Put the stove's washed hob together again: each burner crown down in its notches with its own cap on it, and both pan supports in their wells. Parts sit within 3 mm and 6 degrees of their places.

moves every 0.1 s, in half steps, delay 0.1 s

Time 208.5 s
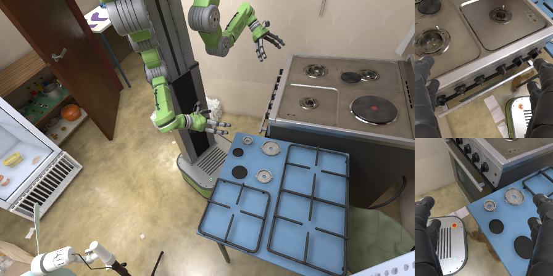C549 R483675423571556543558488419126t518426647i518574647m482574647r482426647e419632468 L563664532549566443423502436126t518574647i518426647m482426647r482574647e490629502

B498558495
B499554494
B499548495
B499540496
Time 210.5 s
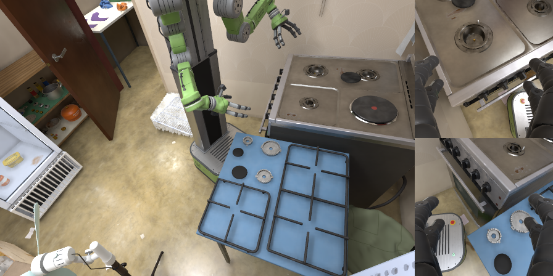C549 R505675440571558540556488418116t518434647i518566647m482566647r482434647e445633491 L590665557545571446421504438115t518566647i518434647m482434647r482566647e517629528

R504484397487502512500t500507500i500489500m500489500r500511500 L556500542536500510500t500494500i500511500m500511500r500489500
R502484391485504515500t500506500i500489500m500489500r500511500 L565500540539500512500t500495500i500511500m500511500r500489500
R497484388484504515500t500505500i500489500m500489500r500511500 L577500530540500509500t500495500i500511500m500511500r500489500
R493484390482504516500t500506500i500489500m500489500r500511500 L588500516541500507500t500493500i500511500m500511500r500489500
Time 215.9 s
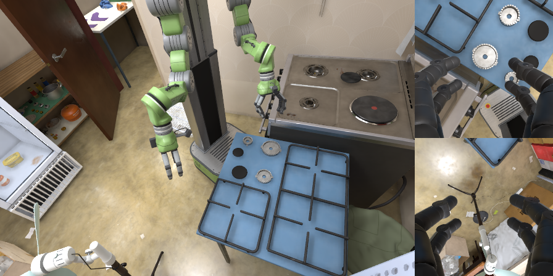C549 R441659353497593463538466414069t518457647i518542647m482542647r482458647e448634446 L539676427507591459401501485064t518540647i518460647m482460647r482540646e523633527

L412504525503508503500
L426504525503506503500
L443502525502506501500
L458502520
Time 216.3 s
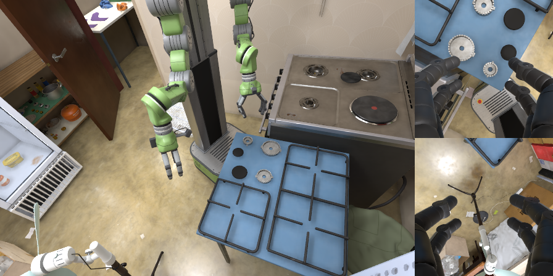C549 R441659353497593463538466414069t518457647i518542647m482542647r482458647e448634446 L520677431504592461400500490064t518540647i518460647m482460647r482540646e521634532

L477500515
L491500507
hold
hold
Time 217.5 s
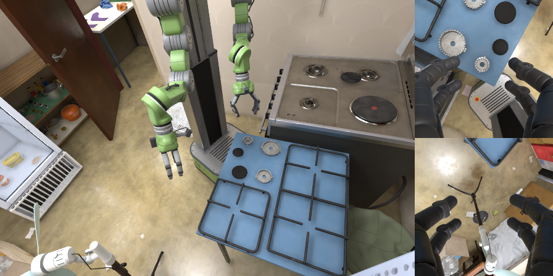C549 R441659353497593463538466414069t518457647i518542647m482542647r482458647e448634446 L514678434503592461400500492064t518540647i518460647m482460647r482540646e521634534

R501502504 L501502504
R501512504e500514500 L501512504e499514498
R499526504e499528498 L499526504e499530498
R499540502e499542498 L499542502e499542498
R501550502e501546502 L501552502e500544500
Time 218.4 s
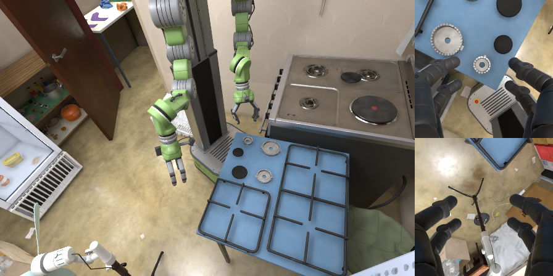C549 R441673353497593463538466414069t518457647i518542647m482542647r482458647e448647447 L514691433503592461400500492064t518540647i518460647m482460647r482540646e521646534

R501544502e499546498 L499544504e500546500
R501542502e500546500 L499544504e500546500
R501542502e500546500 L501546502e499546498
R501542502e500546500 L501544502e499546498
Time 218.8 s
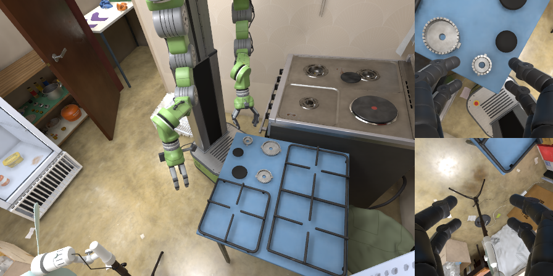C549 R441682353497593463538467414069t518457647i518542647m482542647r482458647e448656446 L514701434503592461400500492064t518540647i518460647m482460647r482540646e521655534

R501538502e499544498 L501538502e499544498
R499522504e499534496 L499522502e499536498
R499508504
L499500502
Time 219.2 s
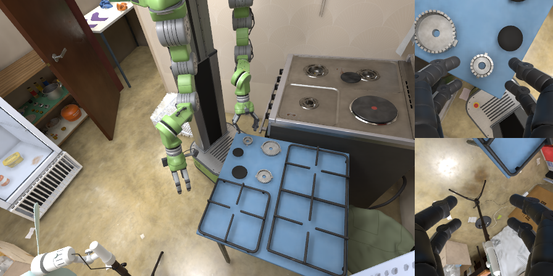C549 R441690353497593463538467414069t518457647i518542647m482542647r482458647e448665446 L514708434503592461400500492064t518540647i518460647m482460647r482540646e521664534

R501498502
L501502504
hold
L502506501
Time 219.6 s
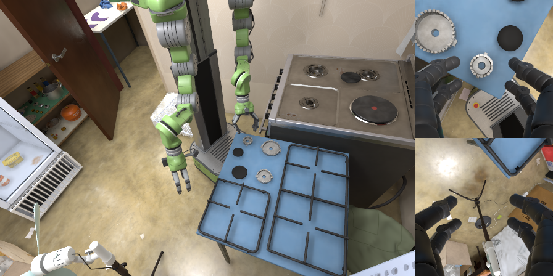C549 R441690353497593463538467414069t518457647i518542647m482542647r482458647e448665446 L514709434503592461400500492064t518540647i518460647m482460647r482540646e521664534

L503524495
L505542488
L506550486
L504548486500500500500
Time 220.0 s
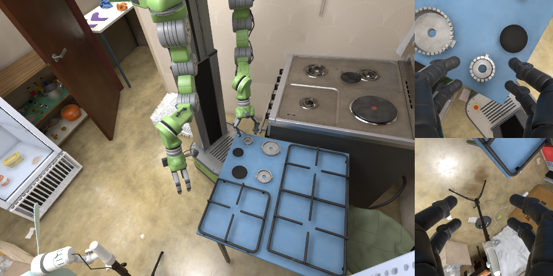C549 R441690353497593463538467414069t518457647i518542647m482542647r482458647e448665446 L515713432503592461400500492064t518540647i518460647m482460647r482540646e521665533

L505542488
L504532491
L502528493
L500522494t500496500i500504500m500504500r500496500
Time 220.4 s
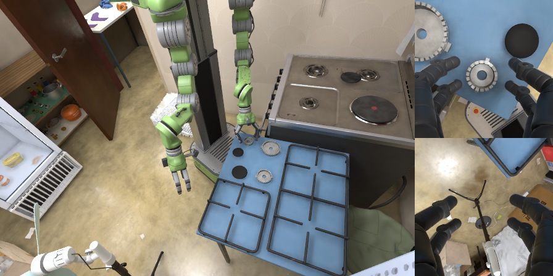C549 R441690353497593463538467414069t518457647i518542647m482542647r482458647e448665446 L516723429503592462400500492064t518540647i518460647m482460647r482540646e521666530

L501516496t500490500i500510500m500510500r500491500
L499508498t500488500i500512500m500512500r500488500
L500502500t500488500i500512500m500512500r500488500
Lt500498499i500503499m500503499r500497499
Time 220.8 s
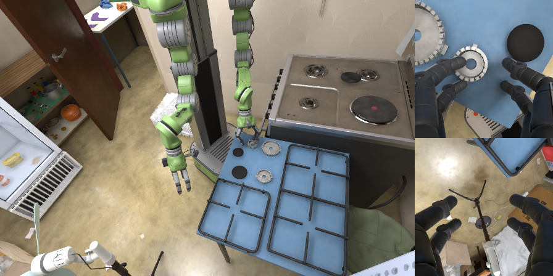C549 R441690353497593463538467414069t518457647i518542647m482542647r482458647e448665446 L516726428503592461400500492043t518529647i518470647m482470647r482530647e521667529

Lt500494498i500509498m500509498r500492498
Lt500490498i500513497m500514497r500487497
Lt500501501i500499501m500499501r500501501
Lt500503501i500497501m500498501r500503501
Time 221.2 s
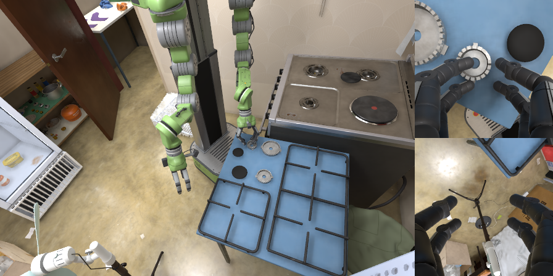C549 R441690353497593463538467414069t518457647i518542647m482542647r482458647e448665446 L516726428503592461400500492027t518522645i518479645m482479645r482522645e521667529

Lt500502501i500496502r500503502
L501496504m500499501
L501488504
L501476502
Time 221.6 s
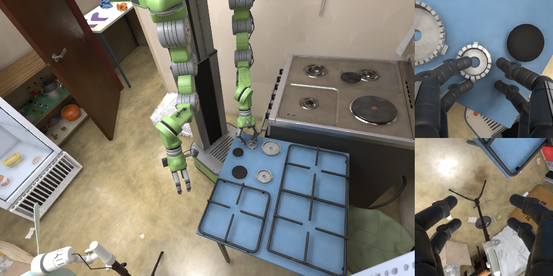C549 R441690353497593463538467414069t518457647i518542647m482542647r482458647e448665446 L516726428503592461400500492031t518523646i518477647m482477646r482524647e521667529

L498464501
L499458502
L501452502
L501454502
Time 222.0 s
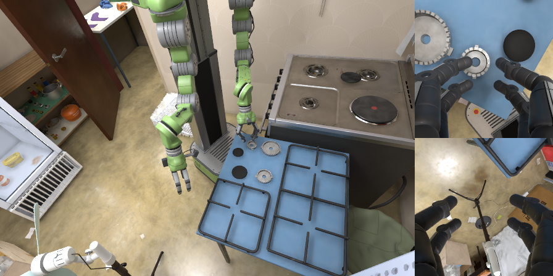C549 R441690353497593463538467414069t518457647i518542647m482542647r482458647e448665446 L516718428503592461400500492030t518523646i518477647m482477647r482523647e521666529

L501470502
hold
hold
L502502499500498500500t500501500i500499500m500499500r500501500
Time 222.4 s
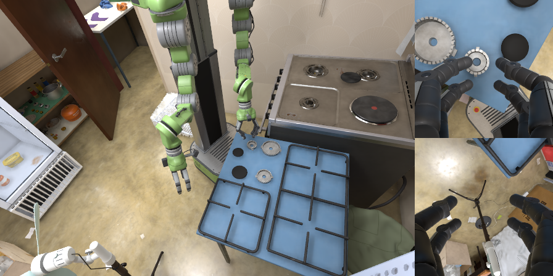C549 R441690353497593463538467414069t518457647i518542647m482542647r482458647e448665446 L516714428503592461400500492030t518523646i518477647m482477647r482523647e521665528

L505504496500496500500t500507500i500494500m500494500r500507500
L507504494500494500500t500512500i500488500m500488500r500512500
L507504494500494500500t500515500i500485500m500485500r500515500
L507504496500494500500t500511500
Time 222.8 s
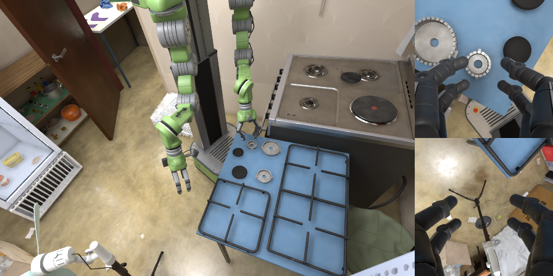C549 R441690353497593463538467414069t518457647i518542647m482542647r482458647e448665446 L517714426504592462401500489047t518532647i518469647m482469647r482531647e521665527

L507504496500494500500r500507500
L507504496500494500500
L507506494500494500500
L507508494
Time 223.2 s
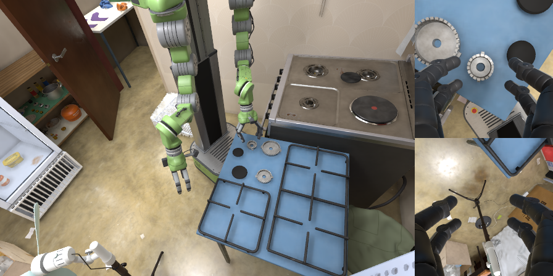C549 R441690353497593463538467414069t518457647i518542647m482542647r482458647e448665446 L518716425506592462401500485063t518540647i518461647m482461647r482540647e521665526

L507508494498496501500
L507512494498496501500
L506516492
L505522490
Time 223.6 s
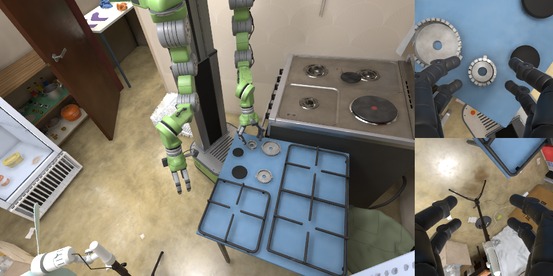C549 R441690353497593463538467414069t518457647i518542647m482542647r482458647e448665446 L520718423507592462402500482063t518540647i518461647m482461647r482540647e521665524

L504526491
L502530491
L502526491t500497500i500503500m500503500r500497500
L502518493t500492500i500508500m500508500r500492500
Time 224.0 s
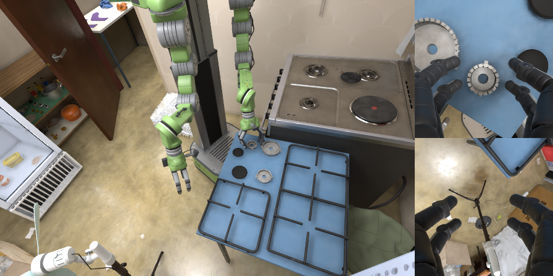C549 R441690353497593463538467414069t518457647i518542647m482542647r482458647e448665446 L520724421507592462402500482063t518540647i518461647m482461647r482540647e521666522

L501510498t500488500i500512500m500512500r500488500
Lt500488500i500512500m500512500r500488500
Lt500499499i500503499m500503499r500497499
Lt500499499i500505498m500507498r500493498
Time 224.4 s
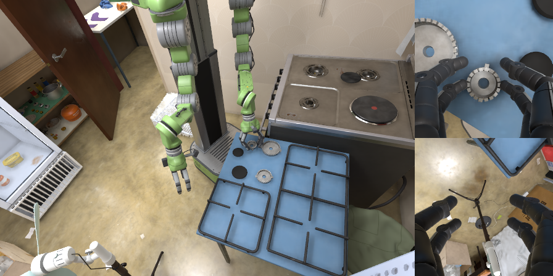C549 R441690353497593463538467414069t518457647i518542647m482542647r482458647e448665446 L521726420507592462402500482039t518527647i518472647m482469648r482532647e521666521

Lt500496499i500508497m500512497r500488497
Lt500493498i500510497m500514496r500486496
Lt500495499r500487497
Lr500487497
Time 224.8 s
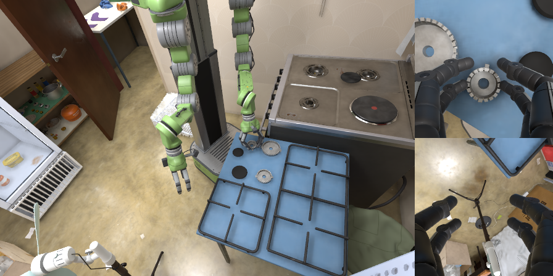C549 R441690353497593463538467414069t518457647i518542647m482542647r482458647e448665446 L521726420507592462402500482027t518523645i518481644m482469646r482531646e521666521

Li500501500
L501490502
L501478502
L501466502
L501458502
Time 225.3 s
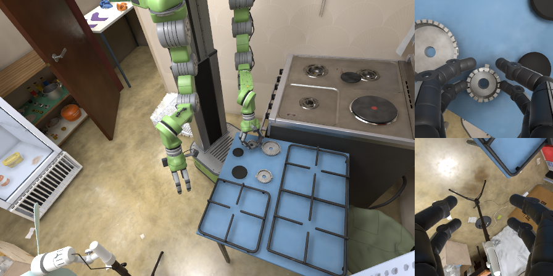C549 R441690353497593463538467414069t518457647i518542647m482542647r482458647e448665446 L521724420507592462402500482024t518522645i518482644m482469646r482531646e521666521

L501452502
L500450500
L501466502
hold
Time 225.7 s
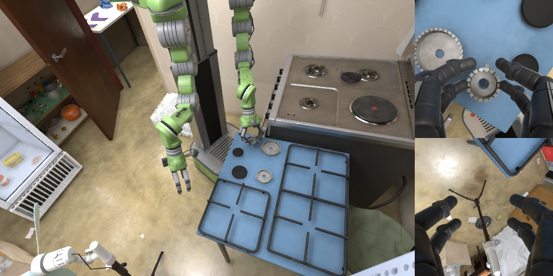C549 R441690353497593463538467414069t518457647i518542647m482542647r482458647e448665446 L521715420507592461402500482024t518522645i518482644m482469646r482531646e521664521

hold
hold
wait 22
L502496501
L515482500
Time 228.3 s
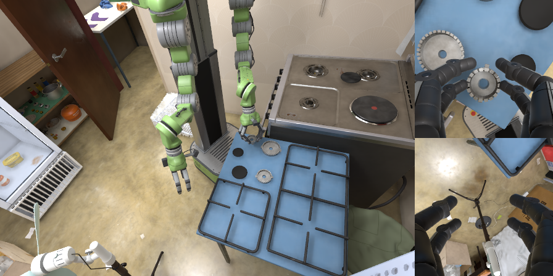C549 R441690353497593463538467414069t518457647i518542647m482542647r482458647e448665446 L521713420507592462402500482024t518522645i518482644m482469646r482531646e521664520

L531462499500504500500
L550444500500506500500
L565430502500508500500
L574424506499510498500
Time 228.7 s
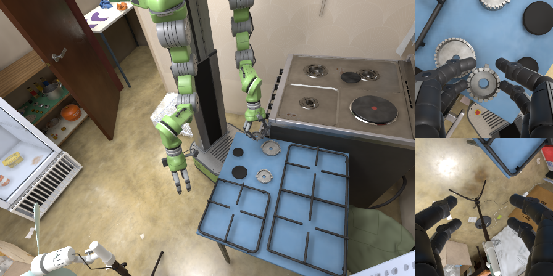C549 R441690353497593463538467414069t518457647i518542647m482542647r482458647e448665446 L528705419505592462401500485024t518522645i518482644m482469646r482531646e522663519

L580424510499510498500
L587428515502510499500e524486481
L591434522502510499500e527486478
L596448529502512499500
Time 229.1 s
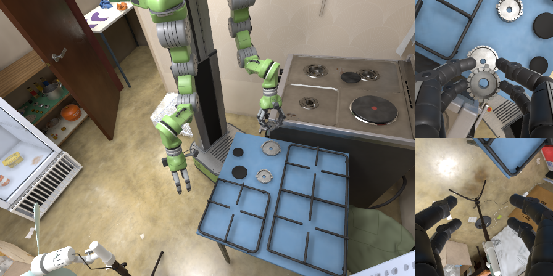C549 R441690353497593463538467414069t518457647i518542647m482542647r482458647e448665446 L545690421503592461400500492024t518522645i518482644m482469646r482531646e525659517

L600462538500514500500
L601478548500514500500
L599486557499514498500
L595492564501512498500
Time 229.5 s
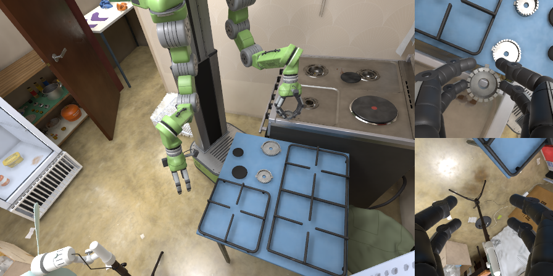C549 R441690353497593463538467414069t518457647i518542647m482542647r482458647e448665446 L565683429499592461400500502024t518522645i518482644m482469646r482531646e531657515

L591494570502512499500
L584498576500512500500e525498514
L577500580500514500500e523500516
L566506579501512498500e517502516
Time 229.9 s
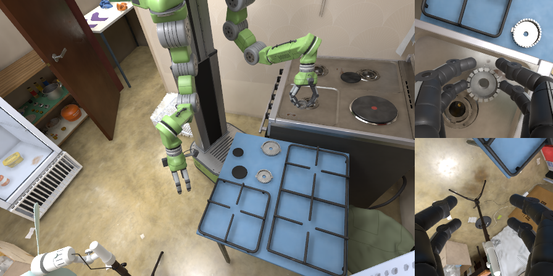C549 R441690353497593463538467414069t518457647i518542647m482542647r482458647e448665446 L583683443495592461401500511024t518522645i518482644m482469646r482531646e537656518

L556510571501510498500e515500515
L543516563502508499500e510504514
L534516553500506500500e508504512
L524516539500504500500e503504510
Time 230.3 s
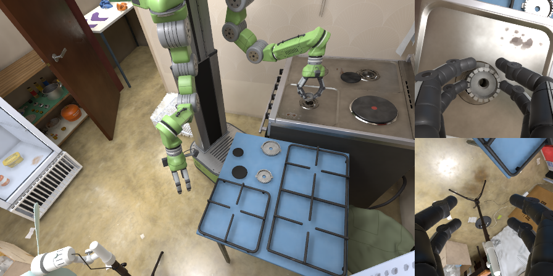C549 R441690353497593463538467414069t518457647i518542647m482542647r482458647e448665446 L594685457493592461402500518024t518522645i518482644m482469646r482531646e540656522

L515514529502504499500e502504506
L507508517502502499500e501502502
Le500502500
hold
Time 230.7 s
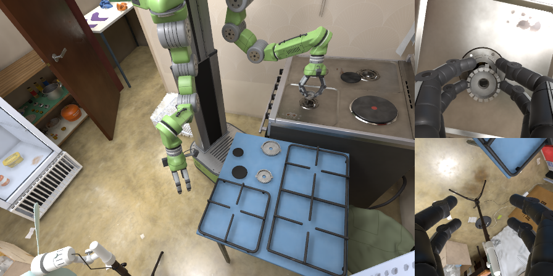C549 R441690353497593463538467414069t518457647i518542647m482542647r482458647e448666446 L597688461492592462402500521024t518522645i518482644m482469646r482531646e541657523

hold
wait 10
L500510492
L499520482
L497524482
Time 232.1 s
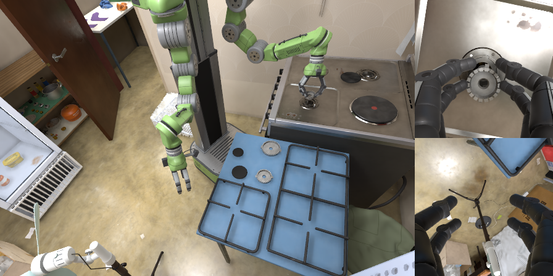C549 R441690353497593463538467414069t518457647i518542647m482542647r482458647e448666446 L597688461492592462402500520024t518522645i518482644m482469646r482531646e541657523

L499520490
L499516496
L498514499
L498510501
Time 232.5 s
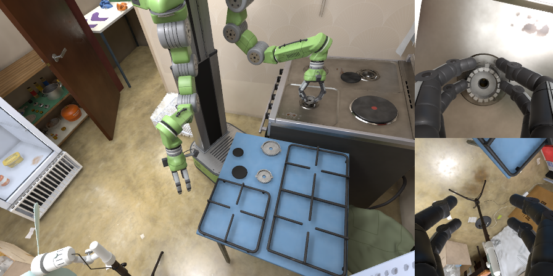C549 R441690353497593463538467414069t518457647i518542647m482542647r482458647e448666446 L597693458492592462402500520024t518522645i518482644m482469646r482531646e541659522

L499506502
L501502502
hold
hold
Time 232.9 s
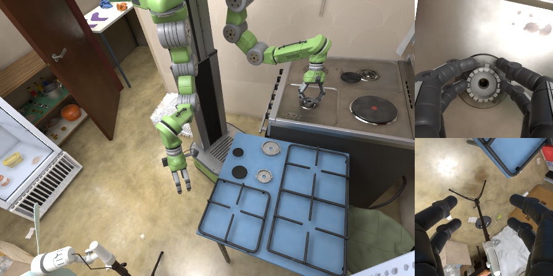C549 R441690353497593463538467414069t518457647i518542647m482542647r482458647e448666446 L597695458492592462402500520024t518522645i518482644m482469646r482531646e540659523

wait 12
Lt500503500i500497501m500510498r500490498
Lt500510502i500487503m500501500r500499500
Lt500516502i500479503m500492500r500508500
Lt500515501i500481502m500490500r500510500
Lm500490500r500510500
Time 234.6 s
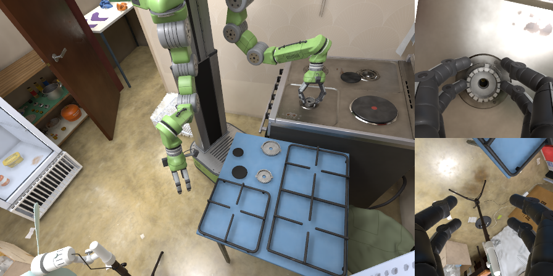C549 R441690353497593463538467414069t518457647i518542647m482542647r482458647e448666446 L597695458492592462402500520045t518532646i518471646m482467646r482533646e540659523

Lm500495500r500505500
Lr500501500
hold
Li500499500
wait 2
L498478499499504498500
